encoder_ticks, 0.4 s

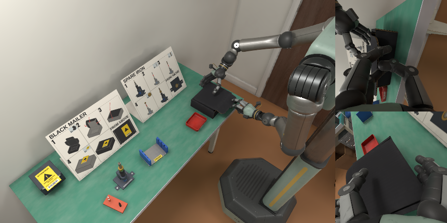R joints 42 20 -57 51 -56 12 125, 571 -9 92, 5 79 -61, 89 -31 -34, 105, tips 0 -62 145, 23 60 146, 0 61 147, -23 69 144. L joints -15 1 -60 72 53 6 20, 384 -37 38, 94 -11 -33, -34 -6 -94, 10, tips 0 -15 121, 23 -8 147, 0 -43 147, -23 -2 144. Torso joints 925. Base. Camera 33 997 1232, 41 -47 -78, -75 -66 0
2527,2280,1398,2634,1416,2187,3469,105,0,-62,145,23,60,146,0,61,147,-23,69,144,1883,2061,1369,2865,2654,2120,2270,10,0,-15,121,23,-8,147,0,-43,147,-23,-2,144,925,0,0,2048

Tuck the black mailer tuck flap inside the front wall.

2527,2263,1423,2613,1395,2173,3543,104,0,-62,145,23,60,147,0,61,147,-23,53,149,1927,2011,1389,2722,2697,2306,2323,17,0,-16,118,23,-8,147,0,-49,147,-23,-8,146,925,0,0,2048
